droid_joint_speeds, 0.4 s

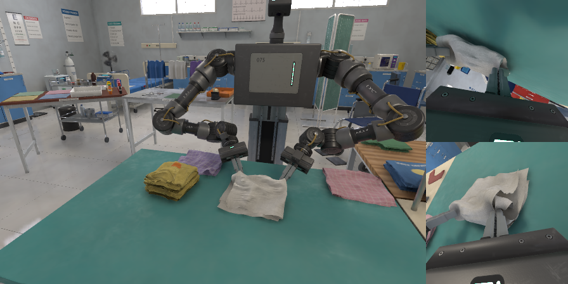R joints 38 39 -99 131 51 -61 44, 445 -108 830, 74 38 -55, 27 -92 -27, 2. L joints 63 31 -123 125 39 -60 -106, 459 49 830, 68 -49 -55, 42 87 -27, 2. Torso joints 719. Base. Camera 1242 -55 1277, -91 -18 -37, -19 98 0

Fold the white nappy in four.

[-0.01, 0.00, 0.01, 0.00, 0.01, 0.00, -0.02, 0.98, 0.00, 0.00, 0.00, 0.01, -0.01, -0.02, 0.02, 1.00, -0.001, 0.000, 0.000, 0.000]
